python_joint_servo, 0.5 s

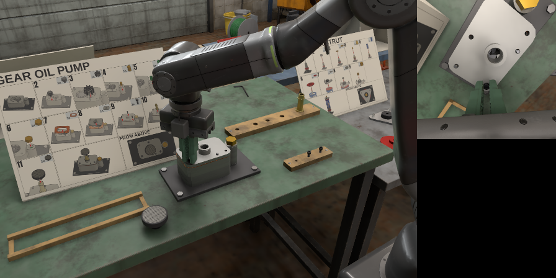R joints -44 34 75 0 71 97, 481 316 931, 0 0 -100, -80 -61 0, 9. Torso joints 352. Camera -122 593 1401, 74 -40 -54, -49 -87 -3
arm.servo_j([-0.769, 0.585, 1.313, -0.003, 1.241, 1.689])
arm.gripper.move(0.009)
torso.move(0.352)

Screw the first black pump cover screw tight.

arm.servo_j([-0.768, 0.587, 1.312, -0.001, 1.244, 2.837])
arm.gripper.move(0.000)
